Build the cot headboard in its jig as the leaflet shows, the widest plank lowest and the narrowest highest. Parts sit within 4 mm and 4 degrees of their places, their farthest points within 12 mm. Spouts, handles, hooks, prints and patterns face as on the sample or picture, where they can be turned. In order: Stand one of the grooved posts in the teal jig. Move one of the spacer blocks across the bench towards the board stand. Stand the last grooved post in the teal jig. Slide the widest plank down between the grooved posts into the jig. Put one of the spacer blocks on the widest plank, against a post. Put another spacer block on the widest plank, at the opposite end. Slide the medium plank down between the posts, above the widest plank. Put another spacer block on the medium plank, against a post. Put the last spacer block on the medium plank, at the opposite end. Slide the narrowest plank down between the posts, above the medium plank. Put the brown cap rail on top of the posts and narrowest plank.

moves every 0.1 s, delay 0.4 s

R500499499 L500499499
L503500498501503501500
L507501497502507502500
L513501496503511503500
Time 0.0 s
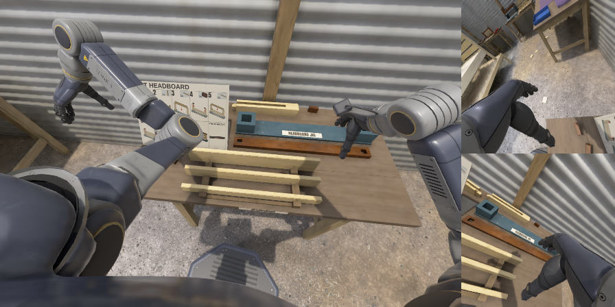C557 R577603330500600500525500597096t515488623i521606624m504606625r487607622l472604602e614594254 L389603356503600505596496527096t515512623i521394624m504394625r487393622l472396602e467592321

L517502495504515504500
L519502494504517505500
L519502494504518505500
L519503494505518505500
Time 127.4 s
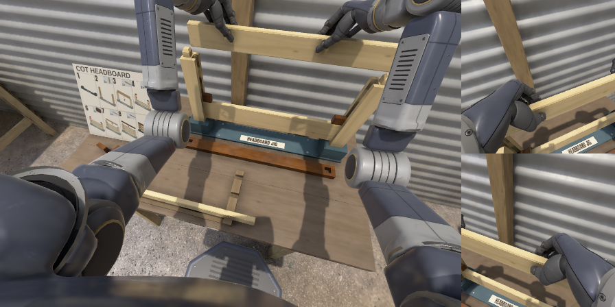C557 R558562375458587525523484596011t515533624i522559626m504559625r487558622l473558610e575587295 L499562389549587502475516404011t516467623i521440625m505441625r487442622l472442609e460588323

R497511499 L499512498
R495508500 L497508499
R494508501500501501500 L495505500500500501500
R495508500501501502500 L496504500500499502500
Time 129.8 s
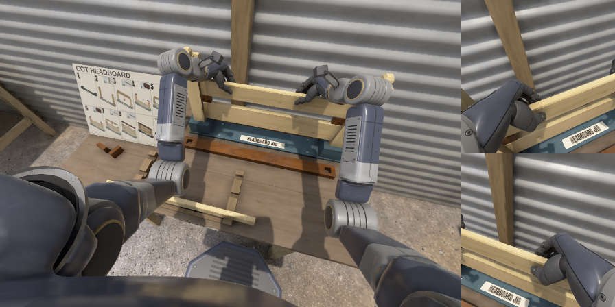C557 R557607375458587525524484596011t515533624i522559626m503559625r487558622l473559609e570615275 L499607390549587502475516405011t516467623i521440625m505441625r487442622l472442609e458615303

Rt500499500i500501500m499501500r500501500l500501501 Lt500501500i500499500m500499500r500499500l500499500
R497502500t500498500i501502500m499502500r500502500l501502500 Lt500502500i501498500m500498500r500498500l500498500
Rt500498499i501503499m499503499r500503500l500503500 Lt500502500i500497500m500497500r500497500l500497500
Rt500497499i500504499m500504499r500504500l501504500 Lt500503500i500496500m500496500r500496500l500497500
Rt500496500i499505500m501505500r500506500l500507500 Lt500504500i500495500m500496500r500493500l500492500
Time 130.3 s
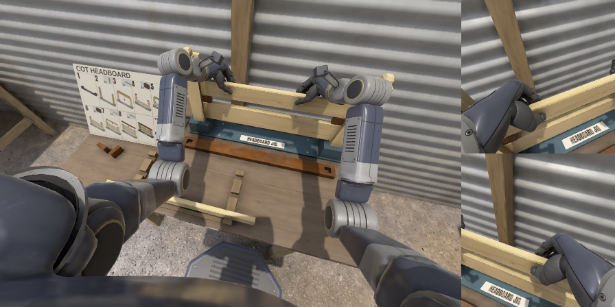C557 R557607375458587525524484596014t515531624i521560626m503560626r487559622l472560609e570615276 L499607390549587502475516405014t515469624i521439625m504440625r487441622l472441610e458615303

Rt500498501i499503501m501503501 Lt500502500i500497500r500495500
Ri500501500 L499498499t500504500i500497500m500496500r500494500l501492500
L499487499i500497500m500495500r500496500l501494500
L499474500
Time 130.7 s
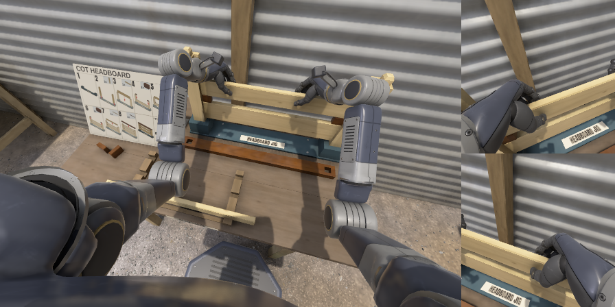C557 R556607376458587525524484596022t515528623i522565625m503564625r487564622l473565610e569615275 L499608390549587502475516404022t515472624i521434625m504436625r487436622l472437610e458615303

L499469499m500498500
L500472499
Rt501501500 L500483499
hold
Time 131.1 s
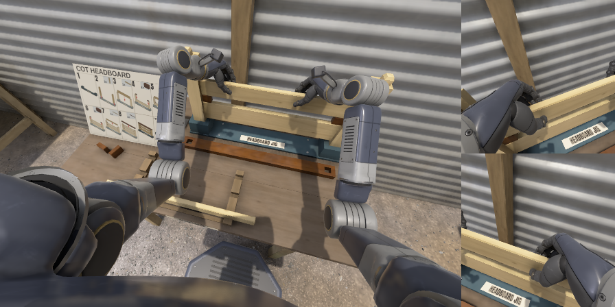C557 R556607376458587525524484596024t514527624i521566625m504566626r487567622l473568609e569615275 L499604390549587502476516404029t515475624i521431625m504431625r487430622l473428610e458614304

hold
hold
hold
hold
